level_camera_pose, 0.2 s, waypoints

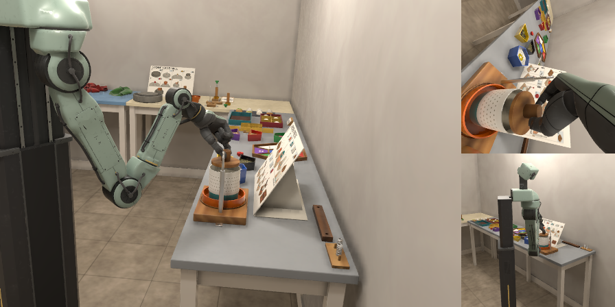R 5 417 1397, 57 79 -23, 38 0 93, 15, tips 19 32 149, 20 79 150, 8 54 76, -13 51 68. Base. Camera 632, 2 29 96, 100 -5 0
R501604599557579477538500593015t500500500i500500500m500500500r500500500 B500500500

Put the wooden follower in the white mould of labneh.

R501605599556580478537500593000t501519495i502483495
